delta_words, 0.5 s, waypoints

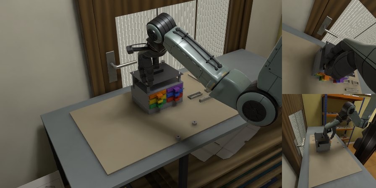R -2 494 881, 0 100 -2, -23 2 97, 11, tips 15 40 148, 31 67 149, 8 72 149, -14 52 67. Base. Camera 654, -3 53 85, 100 6 0

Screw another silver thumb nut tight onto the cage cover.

R right 35 up 20 near 52 cw 8 open 14t503494501i500510501m500507501r501496510 B500500500
